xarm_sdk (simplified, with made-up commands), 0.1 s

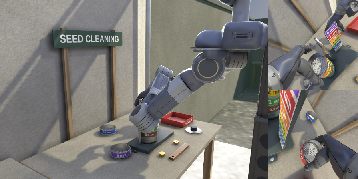R 571 -249 59, -1 1 -100, 77 63 0, 96, tips 15 -9 123, 21 104 124, 4 102 126, -13 98 122, -28 98 105. L 451 -20 192, 0 0 -100, -96 27 0, 96, tips 15 19 119, 21 -112 121, 4 -113 122, -13 -113 118, -28 -111 98. Base. Camera -150 999 561, 55 -81 -21, -83 -56 0
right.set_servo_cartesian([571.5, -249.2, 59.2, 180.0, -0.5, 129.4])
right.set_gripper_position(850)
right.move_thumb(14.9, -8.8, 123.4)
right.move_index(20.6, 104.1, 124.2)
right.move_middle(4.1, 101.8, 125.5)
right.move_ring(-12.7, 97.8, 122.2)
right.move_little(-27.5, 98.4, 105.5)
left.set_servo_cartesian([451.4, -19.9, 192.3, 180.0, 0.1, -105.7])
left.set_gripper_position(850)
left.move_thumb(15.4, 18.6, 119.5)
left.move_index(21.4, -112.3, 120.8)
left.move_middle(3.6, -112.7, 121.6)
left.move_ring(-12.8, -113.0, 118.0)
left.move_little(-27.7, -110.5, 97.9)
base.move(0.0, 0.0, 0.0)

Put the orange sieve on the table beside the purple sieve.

right.set_servo_cartesian([571.4, -250.5, 49.2, 180.1, -0.3, 129.5])
right.set_gripper_position(724)
right.move_thumb(15.4, 32.2, 124.5)
right.move_index(18.8, 81.4, 128.1)
right.move_middle(5.0, 85.5, 125.5)
right.move_ring(-12.0, 93.3, 122.9)
right.move_little(-27.7, 99.1, 105.4)
left.set_servo_cartesian([451.2, -19.7, 192.2, 180.0, 0.0, -105.7])
left.move_thumb(15.1, 18.9, 119.2)
left.move_middle(3.7, -113.0, 121.6)
left.move_little(-28.5, -110.4, 97.7)
